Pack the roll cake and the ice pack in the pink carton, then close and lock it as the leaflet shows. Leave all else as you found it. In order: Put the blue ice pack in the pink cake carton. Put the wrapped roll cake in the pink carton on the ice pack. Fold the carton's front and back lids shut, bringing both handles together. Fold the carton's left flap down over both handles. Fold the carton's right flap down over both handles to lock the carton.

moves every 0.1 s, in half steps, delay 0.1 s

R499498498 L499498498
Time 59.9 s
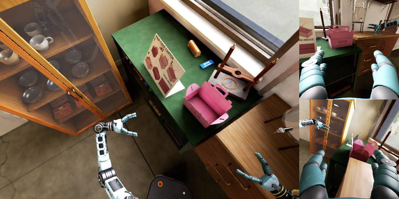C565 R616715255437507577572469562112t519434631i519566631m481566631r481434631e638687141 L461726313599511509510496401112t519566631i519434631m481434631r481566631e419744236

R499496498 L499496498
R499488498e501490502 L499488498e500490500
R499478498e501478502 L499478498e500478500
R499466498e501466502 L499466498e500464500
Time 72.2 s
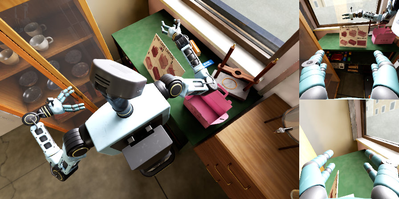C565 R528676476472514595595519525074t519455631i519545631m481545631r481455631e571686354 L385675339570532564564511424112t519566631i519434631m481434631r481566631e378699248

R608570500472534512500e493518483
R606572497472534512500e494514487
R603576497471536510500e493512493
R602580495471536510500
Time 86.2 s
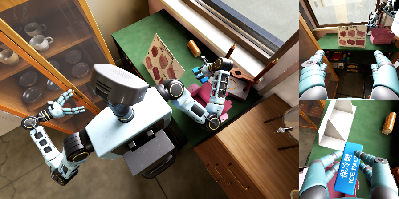C565 R570704393469586541575495566025t519477629i519519629m481531631r481469631e566688304 L387675333570532563564511424112t519566631i519434631m481434631r481566631e380699243

B490503500
B490503500
B490503500
B490503500
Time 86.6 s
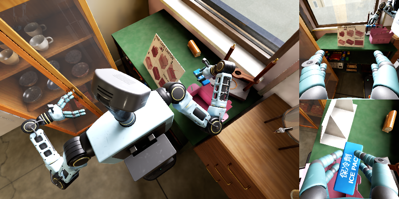C565 R572704389469586541575495566025t519477629i519519629m481531631r481469631e567688301 L388675329570532563564511424112t519566631i519434631m481434631r481566631e381699240

B490503500
B491502500
B491502500
B492502499
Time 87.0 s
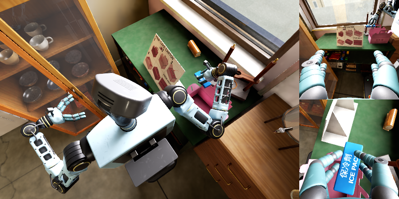C565 R573704385469586541575495566025t519477629i519519629m481531631r481469631e568688296 L389675325570532563564511424112t519566631i519434631m481434631r481566631e382699236

B493502499
B495501500
B496501500
B497501500
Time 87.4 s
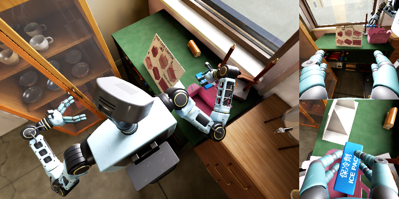C565 R574704382469586541575495566025t519477629i519519629m481531631r481469631e569688293 L390675322570532563564511424112t519566631i519434631m481434631r481566631e383699233

hold
B499500500
B499500500
B498501500
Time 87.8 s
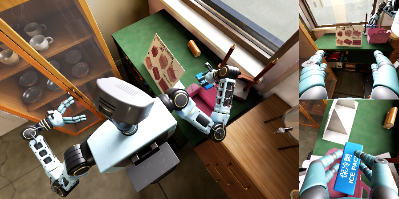C565 R574704381469586541575495566025t519477629i519519629m481531631r481469631e570688292 L390675322570532563564511424112t519566631i519434631m481434631r481566631e383699232

B496501500
B495501500
B494501500
B493502500
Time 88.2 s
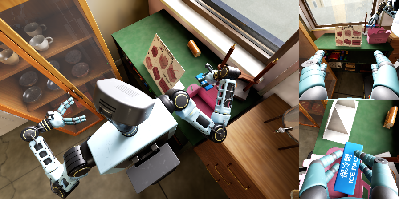C565 R575704379469586541575495566025t519477629i519519629m481531631r481469631e570688291 L391675320570532563564511424112t519566631i519434631m481434631r481566631e384699230

B492502500
B491503500
B491503500
B490503499
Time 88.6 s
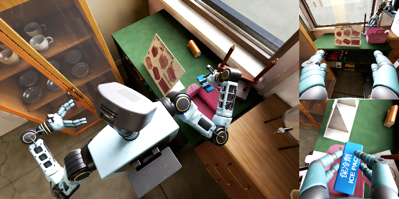C565 R576704376469586541575495566025t519477629i519519629m481531631r481469631e571688287 L392675317570532563564511424112t519566631i519434631m481434631r481566631e385699226

B490502499
B490503500
B490503500
B490503500
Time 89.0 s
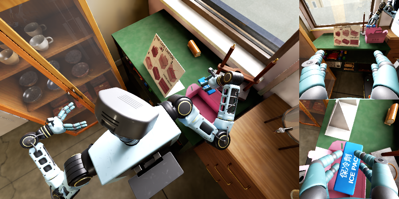C565 R577704372469586541575495566025t519477629i519519629m481531631r481469631e572688283 L394675313570532563564511424112t519566631i519434631m481434631r481566631e386699223

B490502500
B491502500
B492502500
B493502500
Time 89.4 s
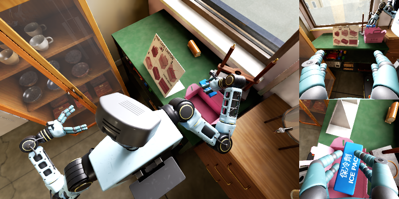C565 R579704367469586541575495566025t519477629i519519629m481531631r481469631e574688279 L395675308570532563564511424112t519566631i519434631m481434631r481566631e387699218

B494502500
B495502499
B496501499
B497500500
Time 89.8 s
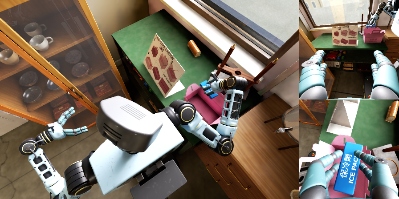C565 R579704365469586542575495566025t519477629i519519629m481531631r481469631e575688276 L395675306571532563563511423112t519566631i519434631m481434631r481566631e388699216

hold
B499501500
B498501500
B496501500
